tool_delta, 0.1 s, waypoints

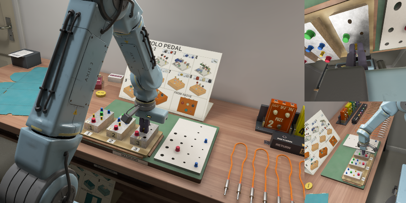R 2 503 736, 0 100 1, 92 1 -40, 5. Base. Camera 1441, 3 47 88, 100 -6 0

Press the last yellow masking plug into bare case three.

R500500500501499500496 B500500500
